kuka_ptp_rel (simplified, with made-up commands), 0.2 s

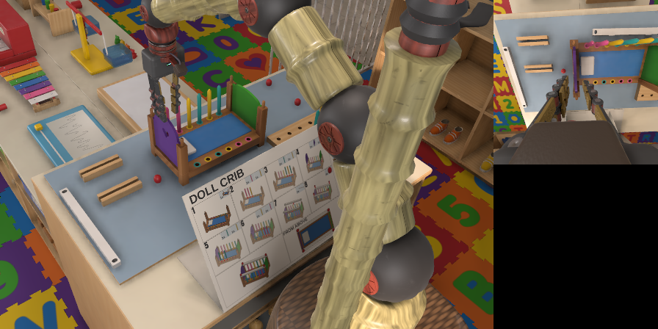R joints -4 33 19 68 0 59 -2, 740 48 235, 1 0 -100, 10 -100 0, 30. Torso joints 231. Base. Camera -199 461 1037, 58 -42 -70, -54 -84 5

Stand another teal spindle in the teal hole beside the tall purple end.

PTP_REL {A1 0.31, A2 -0.01, A3 0.01, A4 0.01, A5 0.20, A6 -0.01, A7 -0.41}
SET_base({forward 2.0, left -16.4, turn_left 0.01})
